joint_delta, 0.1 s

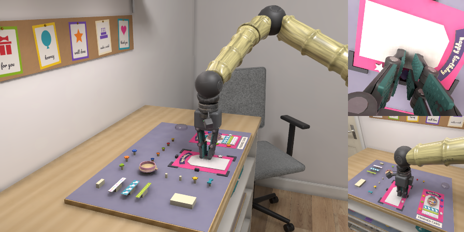R joints 120 26 60 113 110 67 -13, 641 1 39, 0 0 -100, 100 -2 0, 14. Torso joints 540. Camera 395 978 498, 33 -89 -31, -94 -35 -1

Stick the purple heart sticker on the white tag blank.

R499500501500500501495515
